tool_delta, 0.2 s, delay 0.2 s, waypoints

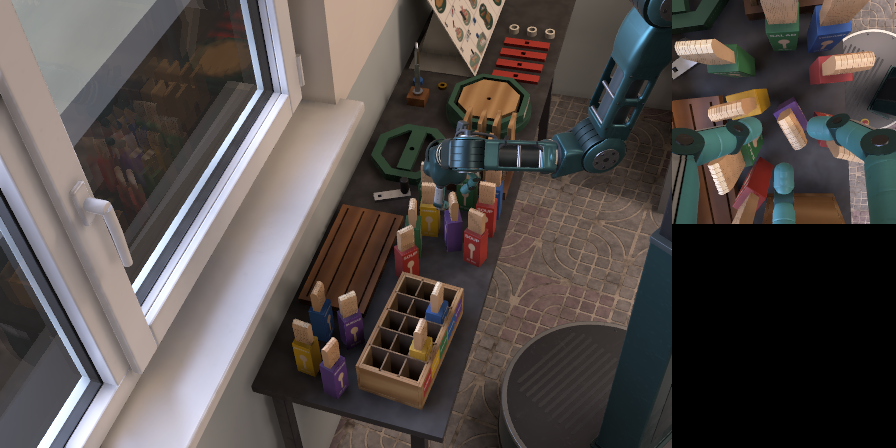R 126 1346 1323, 7 97 24, 56 16 -81, 45, tips 0 -30 152, 27 16 152, -27 16 152. Base. Camera 1527, -7 73 68, 100 9 0

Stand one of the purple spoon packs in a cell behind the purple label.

R498501514500500499490t500505500i496498500m504498500 B500500500
